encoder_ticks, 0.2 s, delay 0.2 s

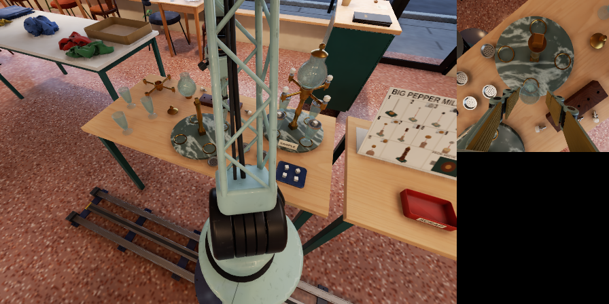R joints 61 27 123 0 30 -106, 325 -533 169, 0 0 -100, 70 -72 0, 70. Torso joints 54. Base. Camera 8 140 727, 24 -58 -78, -93 -38 0
2743,2353,3449,2050,2387,846,70,54,0,0,2048

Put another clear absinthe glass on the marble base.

2683,2388,3332,2049,2470,908,78,54,0,0,2048
